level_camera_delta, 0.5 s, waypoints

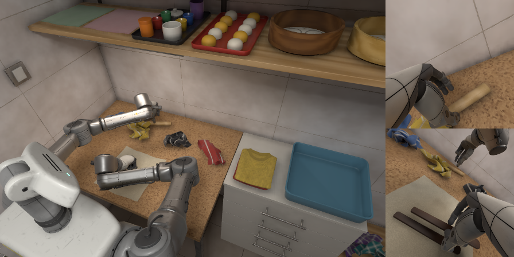R -371 966 703, 1 100 0, 45 0 89, 4, tips 17 37 122, 19 65 123, 7 48 68, -11 46 60. L -277 938 1082, 0 100 -1, -8 -1 -100, 48, tips 13 -18 134, 25 -83 135, 6 -82 135, -11 -43 71. Base. Camera 1806, -4 69 72, 100 5 0

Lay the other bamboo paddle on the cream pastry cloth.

R474513493500500500496t500505498i501495498m500500500r500499501 L501522505500500500501t500500500i500500500m500500500r500500500 B500500500
